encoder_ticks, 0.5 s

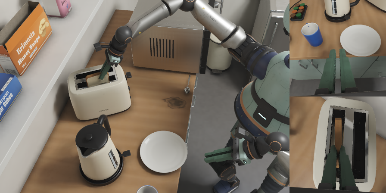R joints -33 133 13 76 -64 47 22, 565 -519 219, 48 -22 -85, -29 -95 7, 4. L joints 65 42 -57 134 -129 73 41, 434 32 200, 59 -54 -59, -68 -74 0, 7. Torso joints 383. Camera 825 357 1084, -31 -58 -75, -85 53 -6
1675,3558,2191,2914,1321,2582,2297,4,2785,2522,1399,3577,580,2881,2520,7,383

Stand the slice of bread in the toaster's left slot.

1675,3558,2191,2914,1321,2582,2297,30,2785,2523,1399,3577,580,2881,2520,9,383
